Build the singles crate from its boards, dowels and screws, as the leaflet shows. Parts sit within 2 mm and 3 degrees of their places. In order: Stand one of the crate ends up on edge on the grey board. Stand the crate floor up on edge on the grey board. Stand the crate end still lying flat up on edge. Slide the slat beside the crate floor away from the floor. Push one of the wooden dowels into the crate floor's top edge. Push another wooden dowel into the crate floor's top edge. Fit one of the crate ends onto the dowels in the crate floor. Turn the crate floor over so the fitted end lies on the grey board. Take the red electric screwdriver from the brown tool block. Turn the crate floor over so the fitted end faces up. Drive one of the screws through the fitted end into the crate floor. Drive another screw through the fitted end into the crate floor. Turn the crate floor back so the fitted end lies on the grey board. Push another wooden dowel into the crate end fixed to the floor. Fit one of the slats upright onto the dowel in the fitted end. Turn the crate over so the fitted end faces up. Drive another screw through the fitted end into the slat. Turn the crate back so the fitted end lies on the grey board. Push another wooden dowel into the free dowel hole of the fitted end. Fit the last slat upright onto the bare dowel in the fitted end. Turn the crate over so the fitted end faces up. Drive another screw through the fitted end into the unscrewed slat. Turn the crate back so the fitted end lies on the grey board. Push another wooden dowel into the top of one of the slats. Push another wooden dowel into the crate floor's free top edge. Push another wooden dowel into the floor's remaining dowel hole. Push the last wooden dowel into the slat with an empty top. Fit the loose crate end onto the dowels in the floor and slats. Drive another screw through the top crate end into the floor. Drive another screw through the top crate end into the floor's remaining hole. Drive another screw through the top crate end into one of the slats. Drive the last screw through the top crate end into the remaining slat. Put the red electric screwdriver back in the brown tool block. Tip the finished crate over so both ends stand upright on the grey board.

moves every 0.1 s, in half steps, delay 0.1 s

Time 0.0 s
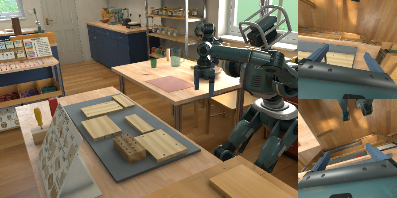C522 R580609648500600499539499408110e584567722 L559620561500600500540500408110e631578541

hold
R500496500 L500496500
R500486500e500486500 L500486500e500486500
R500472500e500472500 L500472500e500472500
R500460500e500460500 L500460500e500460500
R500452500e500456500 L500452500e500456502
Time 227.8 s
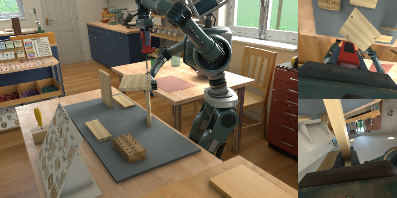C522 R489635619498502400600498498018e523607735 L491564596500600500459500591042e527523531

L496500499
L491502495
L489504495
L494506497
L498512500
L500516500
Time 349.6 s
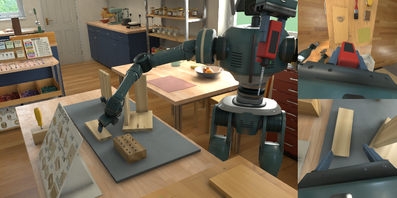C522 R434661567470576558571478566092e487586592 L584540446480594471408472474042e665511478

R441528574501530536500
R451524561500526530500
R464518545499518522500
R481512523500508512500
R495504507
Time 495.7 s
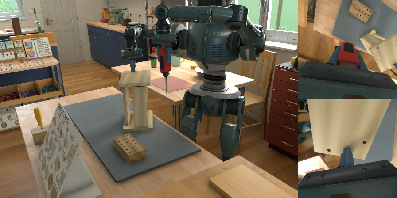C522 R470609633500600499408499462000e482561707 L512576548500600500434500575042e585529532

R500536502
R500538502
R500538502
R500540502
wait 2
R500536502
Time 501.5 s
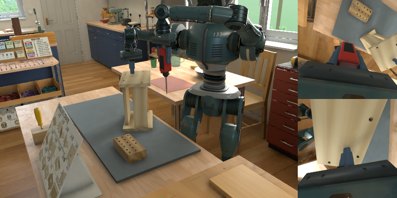C522 R469607621500600499408500461000e468562693 L512576548500600500434500575042e585529532

R501506570
R499504540
R500502514
hold
hold
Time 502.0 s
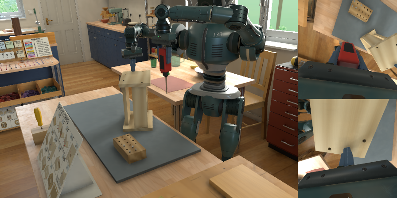C522 R470608633500600500408500461000e483560707 L512576548500600500434500575042e585529532

R500502500
R500512500
R500522500
R500526500
R500530500
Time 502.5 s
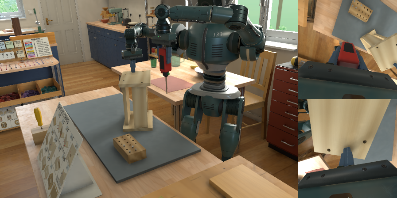C522 R469609633500600500408499462000e483560707 L512576548500600500434500575042e585529532

R500536500
R500538500
R500540500
hold
R500538500
R500536500
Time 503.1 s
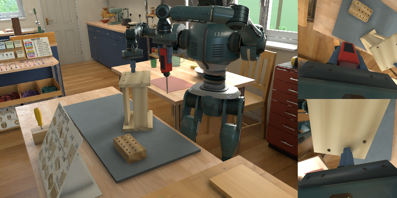C522 R469609634499600499408498462000e483560708 L513576548499600500434500575042e585529532

R500534500
R500532500
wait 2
R500526500 L489512495500508498500
R500518502 L485526490500518498500
R500506502 L480544484500528500500
R498492502 L477554481500534500500
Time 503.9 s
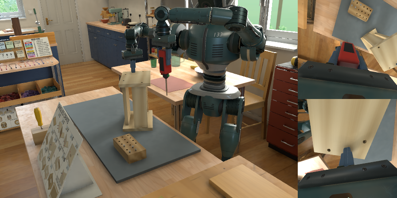C522 R469609633499600499408499462000e483560707 L511579547500600500439500579042e584531532

R494478501 L477564479502540498500
R488466500500498500500 L477566479502544500500
R476462501500492500500 L477566477500544500500
R466462504500486498500 L479560479498540500500
R471468508500482500500 L484548484500530500500
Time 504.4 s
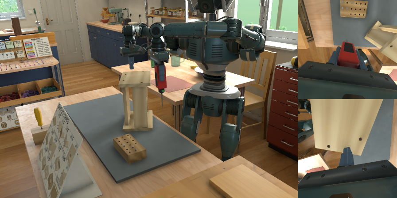C522 R467603634500600500409500459000e482560707 L505595542501600500471500596042e579542530

R481478511500482500500 L489534489500522500500
R491490507 L495518495500512500500
hold
R500500502
L500498500
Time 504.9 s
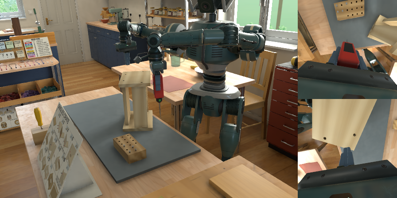C522 R462598636501600500414501450000e481560706 L503603539501600500489500599042e577547530

hold
L500498498
L502498498 B500500499
L504498498 B500500497
L506498497500498500500 B500500496
L505498495 B500500496
L507498493500498500500 B500500495
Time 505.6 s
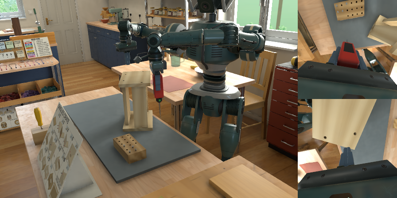C522 R462598637501600500413500450000e482560707 L503603539501600500488500599042e577547529

L507498493500498500500 B500500494
L509498493500498500500 B500500493
L511498493500496500500 B500500492
L513498490500496500500 B500500491
L513498488500496500500 B500500490
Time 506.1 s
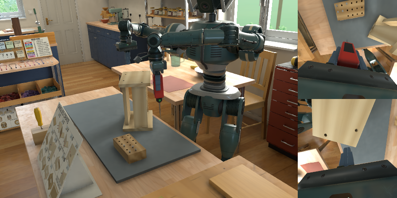C522 R462598640501600500412500453000e484560709 L503603539500600500488500599042e577547528

L513500488500496500500 B500500490
L514498486500496500500 B500500489
L516498486500494500500 B500500488
L518498486500494500500 B500500486
L518498484500494500500 B500500486
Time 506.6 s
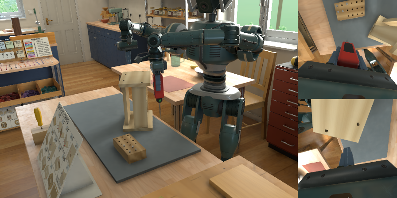C522 R463598645501600500410500456000e487560713 L503603539500600500488500599042e577546525

L518498484500494498500 B500500485
L520498481500494498500 B500500484
L522498483500494500500 B500500483
L522498481500492500500 B499500483
L521498479500492500500 B499500483
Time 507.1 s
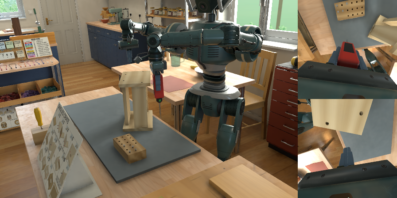C522 R464598652501600499408500462000e492560719 L503603539501600500488500599042e576546521

L523498479500494500500 B500500482
L525498479500492500500 B500500481
L525500477500492500500 B500500480
L525498477500492500500 B500500479
L527496476500492500500 B500500479
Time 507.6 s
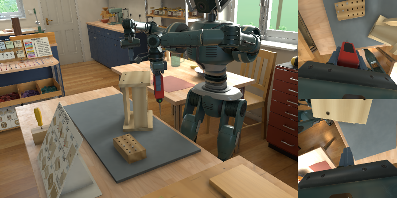C522 R467598660501600499405500468000e499560725 L503603538500600500488500599042e575545518

L527498476500492500500 B500500479
L529498476500490500500 B500499478
L529498476500490500500 B500499477
L529498476500492498500e530492484 B500500477
L529498474500490498500e530492484 B500500477
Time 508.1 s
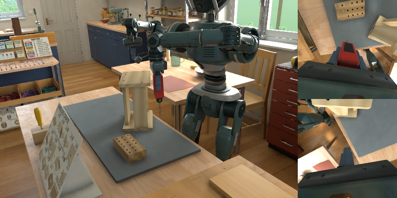C522 R470598671501600499403500477000e509560733 L503603539501600500488500599042e573545513

L531498472500490500500e534496481 B500500476
L531498472500490500500e536498481 B500500475
L531498474500490500500e534498481 B500500475
R500500500 L533498474500490500500e534498481 B499500475
L533498472500490500500e536498481 B499500475
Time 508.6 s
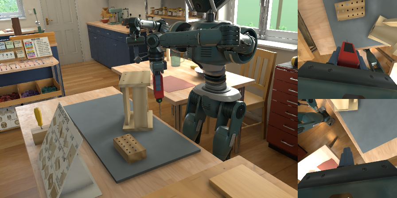C522 R474598680501600499401500485000e517560738 L503603539500600500488500599042e572544509

L533498472500490500500 B500500475
L533498472500490498500 B500500475
L533498472500490498500 B500500474
L533496472500490500500 B500500474
L535496471500490500500 B500500474
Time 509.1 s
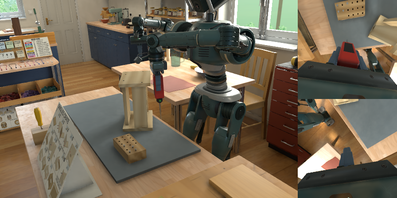C522 R480598690501600499400501494000e528560744 L503603538501600500488500599042e570544506

L535500471500490500500 B500500474
L533500472500488500500 B500500474
L533498472500488500500 B500500474
L533496472500490500500 B500500474
L533498472500490500500 B500500474
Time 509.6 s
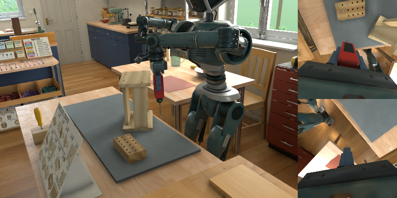C522 R486598700500600499400500504000e539560749 L503603538500600500487500599042e569545502

L533498472500490498500 B499500475
L533498472500490498500 B499500475
L533498472500490500500 B500500475
L533498472500490500500e539500487 B500500475
L531498472500490500500e541500487 B500500475
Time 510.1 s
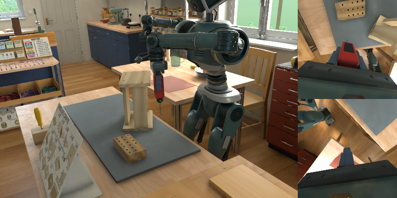C522 R494598709500600499401500513000e551560753 L503603538500600500488500599042e567547499

L531498474500490500500e539504487 B500500475
L533498474500490500500 B500500476
L531498474500490500500 B500499477
L529498474500490500500 B500499477
L529498476500492498500 B500500477
